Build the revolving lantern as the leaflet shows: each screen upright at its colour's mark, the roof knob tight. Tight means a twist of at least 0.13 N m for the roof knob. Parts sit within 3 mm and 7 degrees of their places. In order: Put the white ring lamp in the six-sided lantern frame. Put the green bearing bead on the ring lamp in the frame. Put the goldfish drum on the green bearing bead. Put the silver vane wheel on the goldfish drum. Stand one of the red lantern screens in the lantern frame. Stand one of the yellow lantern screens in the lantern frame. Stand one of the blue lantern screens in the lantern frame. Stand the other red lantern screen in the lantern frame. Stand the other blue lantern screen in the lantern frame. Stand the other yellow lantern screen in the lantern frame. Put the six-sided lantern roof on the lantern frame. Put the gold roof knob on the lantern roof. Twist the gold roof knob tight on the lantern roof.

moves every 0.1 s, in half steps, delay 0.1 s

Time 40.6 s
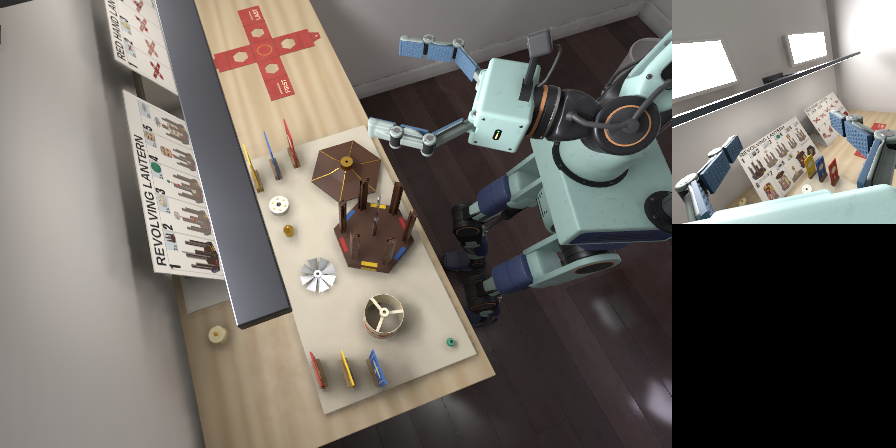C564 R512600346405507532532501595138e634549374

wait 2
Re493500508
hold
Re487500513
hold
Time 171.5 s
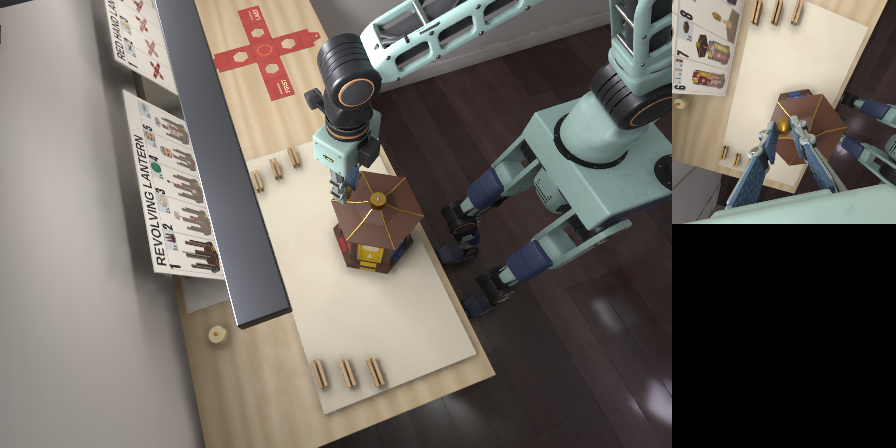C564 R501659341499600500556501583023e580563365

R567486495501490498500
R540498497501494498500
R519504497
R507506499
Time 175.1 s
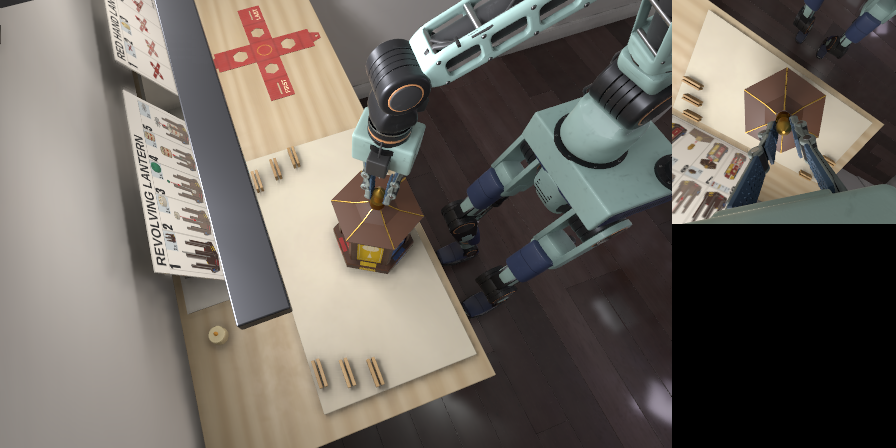C564 R514661340499600499589500454023e593557361

R500506500498610499500
R500506500498608499500e501504477
R500506500498610499500
R500506500498610499500
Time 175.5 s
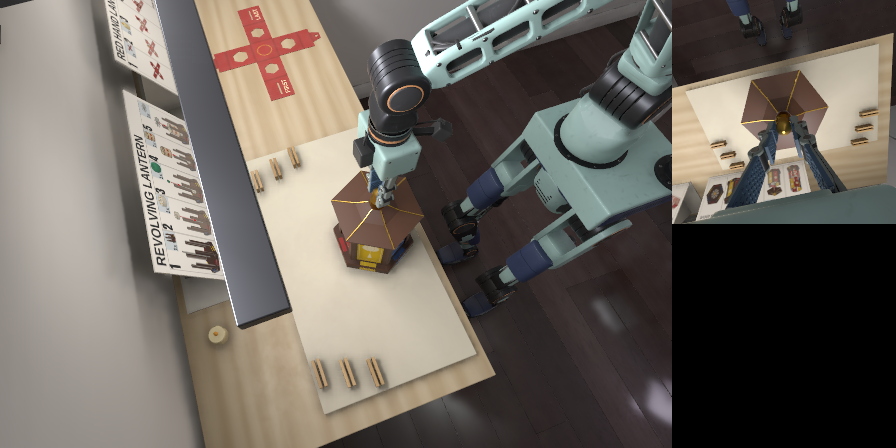C564 R514661340499600500530500404023e594557358

R500506500498608499500
R500506500498606499500
R500506500498606499500
R501506498498608499500
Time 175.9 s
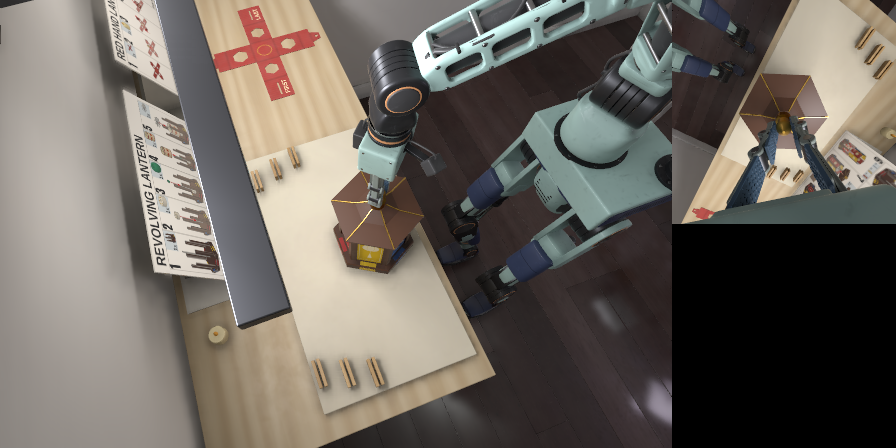C564 R514662340499600500451500413023e595558354

R501506498498608499500
R501506498497610501500e507508473
R501506498497610501500
R501506498500606500500
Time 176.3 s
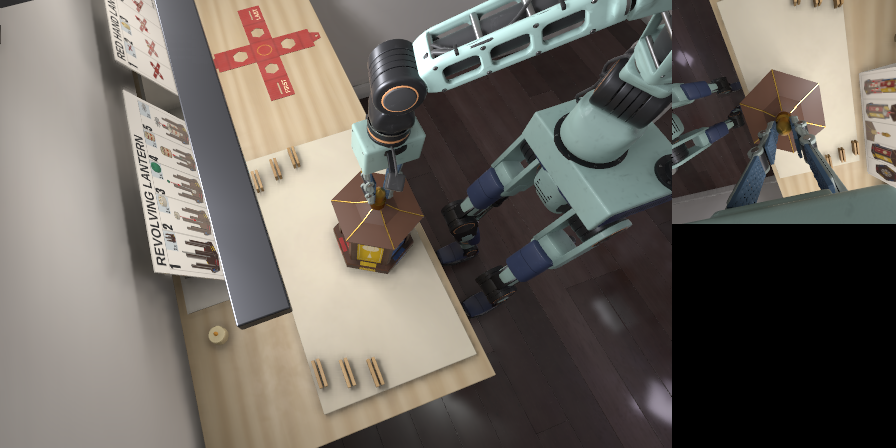C564 R514662340500600500403500475023e596559349

R501506498500606500500
R501504498500604500500
R499504497500592500500
R499504497498572499500
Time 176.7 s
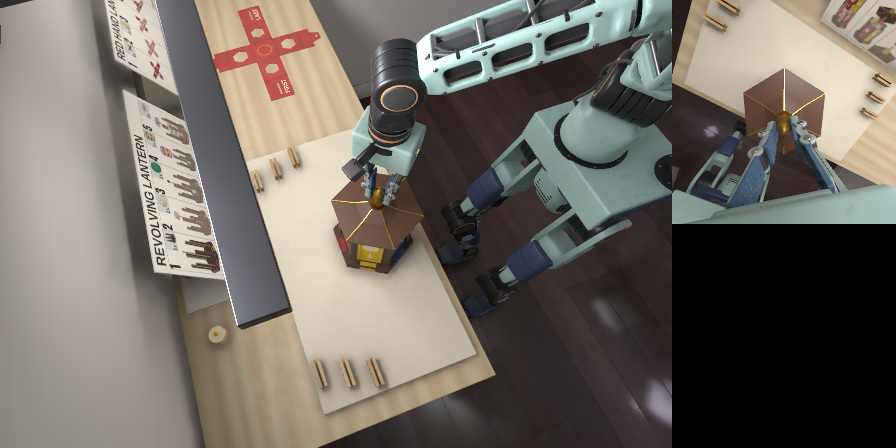C564 R515662340500600500414500551023e597561343

R499504497498548499500
R499504497500530500500
R499504497500516500500
hold
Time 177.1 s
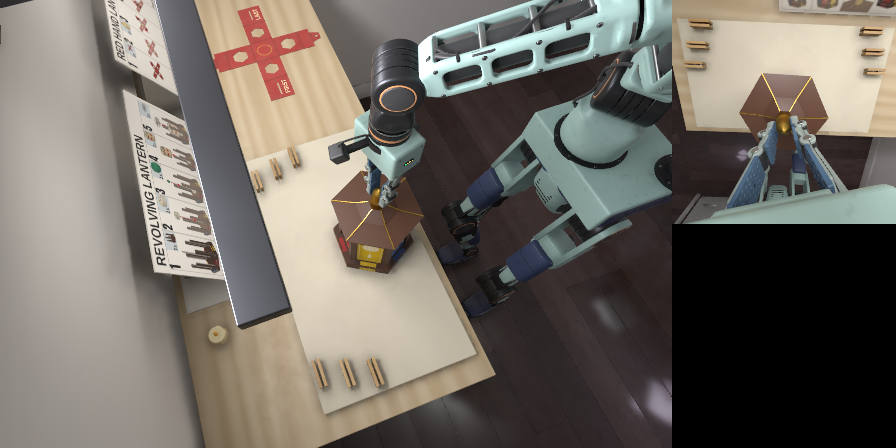C564 R515662340500600500440500580023e598562340

hold
R499502497500486500511
R499500497500468500500
R498500499500438500500
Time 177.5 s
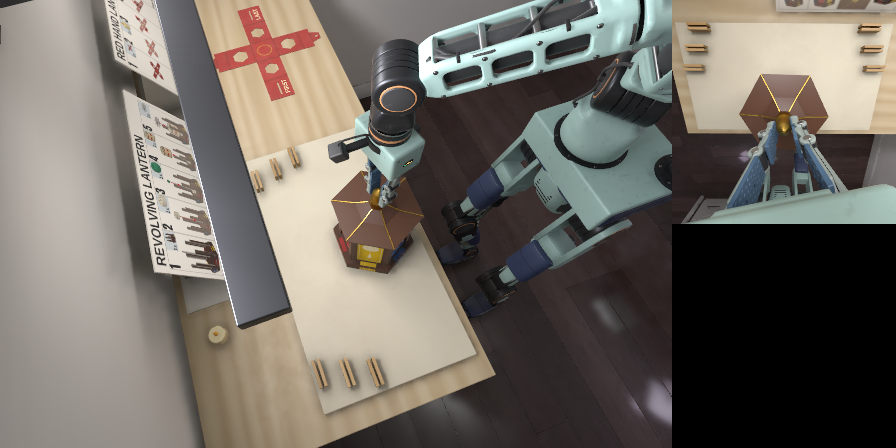C564 R515662340500600500439500579025e598562340

R500500500500410500500
R500500500500396500500
R500500500500394500500
R500500500500394500500
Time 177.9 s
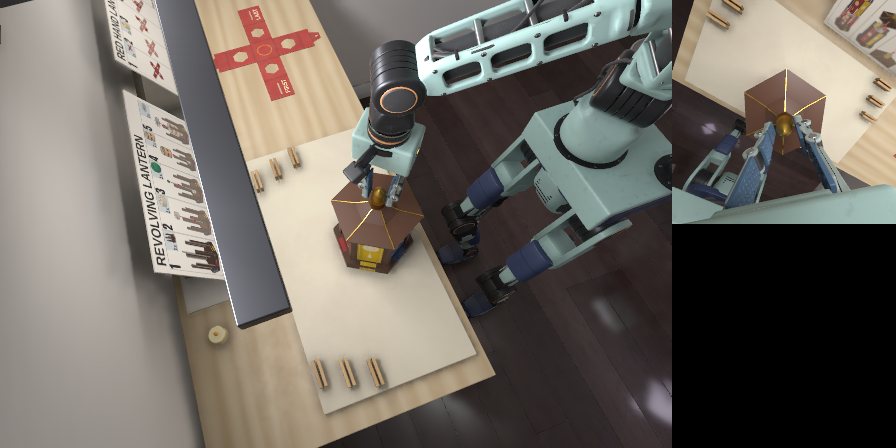C564 R514662340500600500405500530035e597560346

R500500500500394500500
R500500500500394500500e498494516
R500500500500396500500
R500500500500394500500
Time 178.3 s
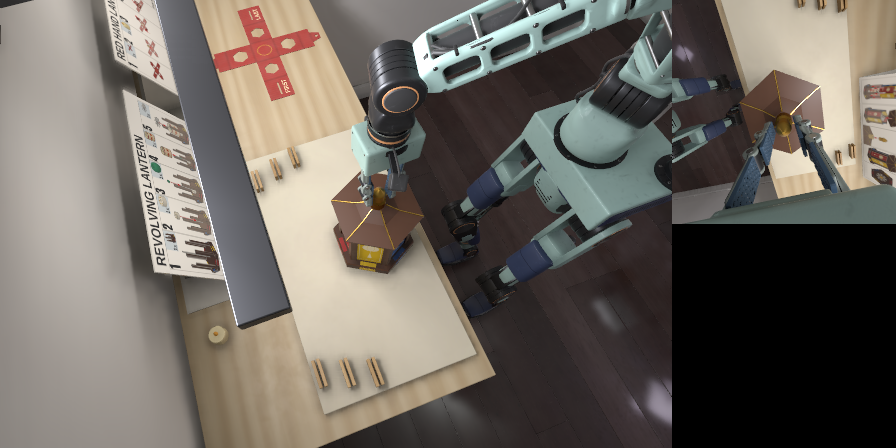C564 R514662340500600500412500452035e596559351

R499500502500392500500
R500500500499392502500
R500500500499392502500
R500500500502394501500
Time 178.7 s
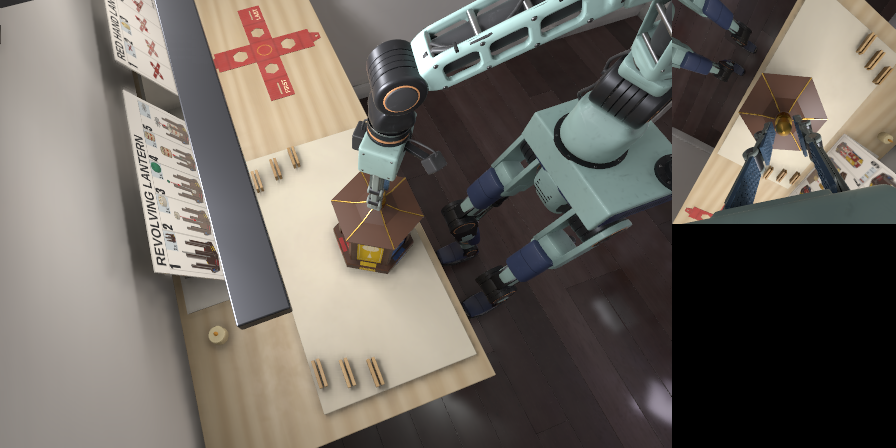C564 R514662340500600499474499403035e595558355

R500500500502394501500
R501500498500392500500
R502500501500396500500
R499500502502396501500
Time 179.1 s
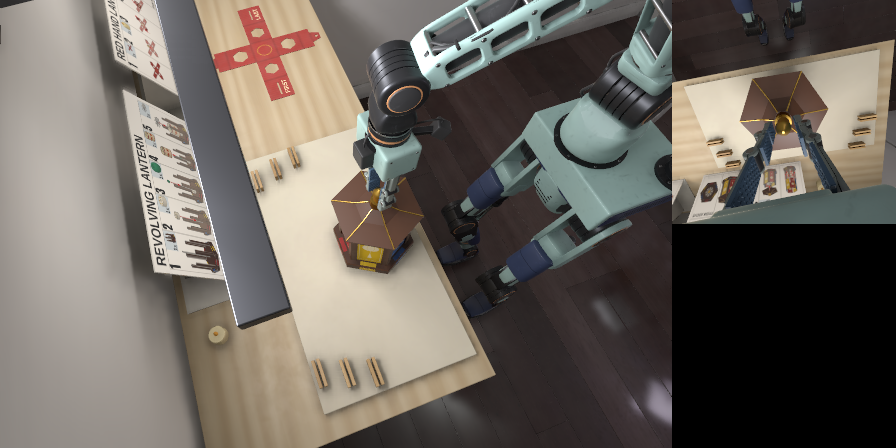C564 R514662340500600499552500415035e594557359

R500502500502394501500
R500500500500392500500
R500500500500392500500
R500500500500392500500
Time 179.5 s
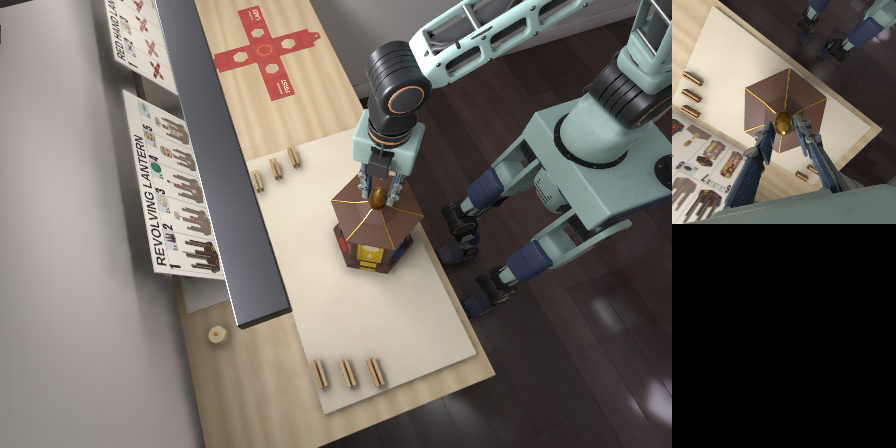C564 R514662340500600499597500477035e593557363

R501500498500394500500e498500506
R500500500502396501500
R500500500502398501500
R499500502500414500500
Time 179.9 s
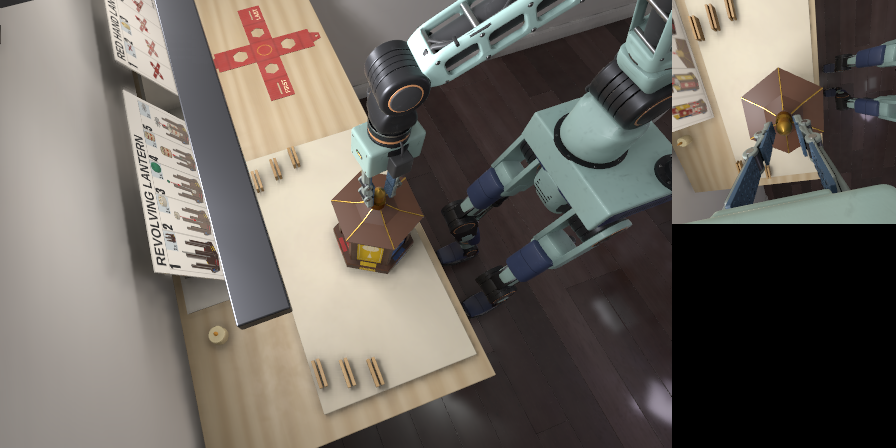C564 R514662340500600500584500555035e592557365

R500500500500436500500
R500500500500464500500
hold
hold
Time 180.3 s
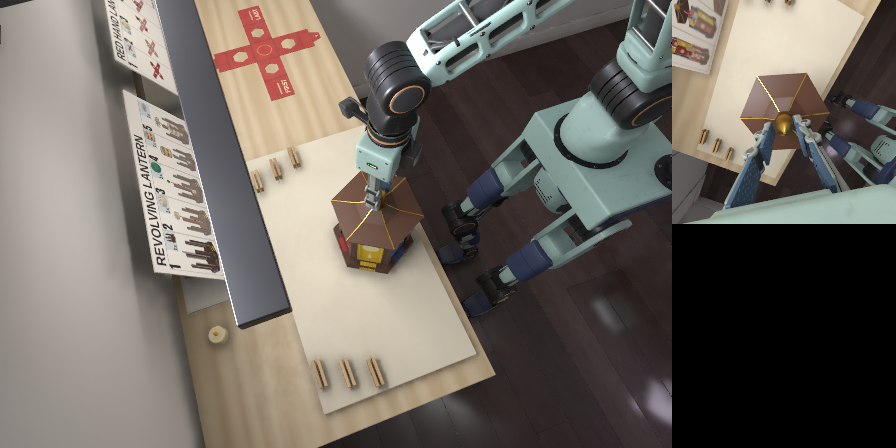C564 R514662340500600500548500588035e591557367

R500500500500502500479
hold
R500500500500500500500
hold
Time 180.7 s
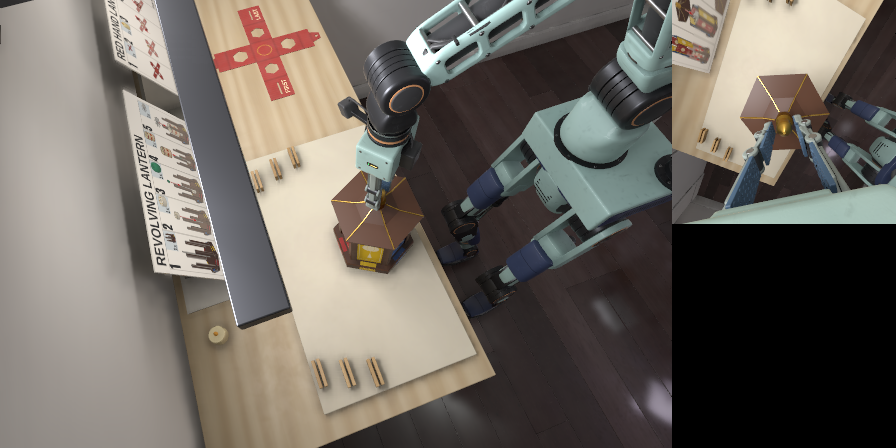C564 R514662340500600500548500588035e591557367

hold
hold
hold
hold
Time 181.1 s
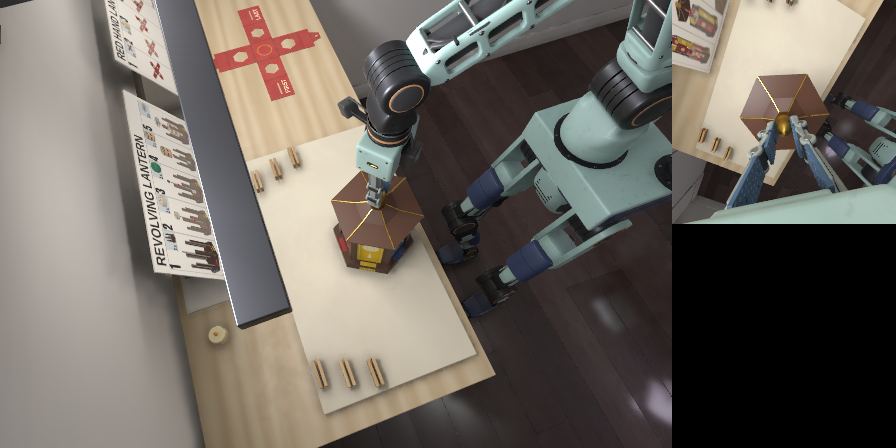C564 R514662340500600500547500588024e591557367

R501502498500502500500
R501504498500516500500
R501506498500534500500
R501506498500564500500
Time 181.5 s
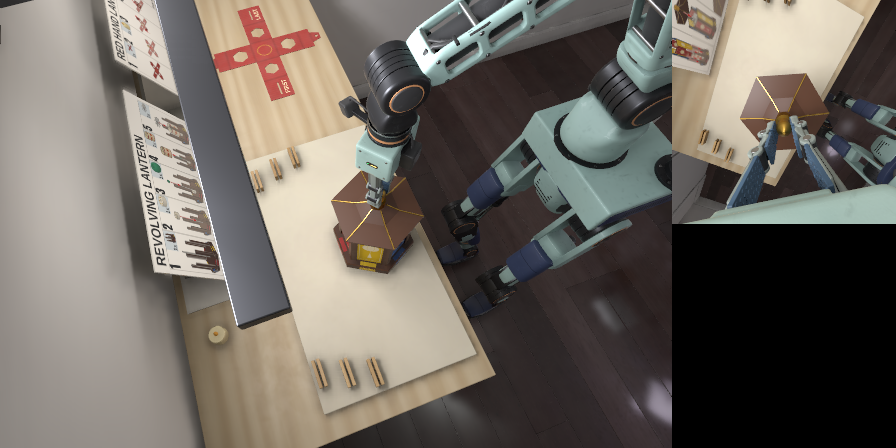C564 R514662340500600500552500586023e591557366

R501506498500592500500
R501506498498602499500
R501506498498604499500
R501506498500604500500
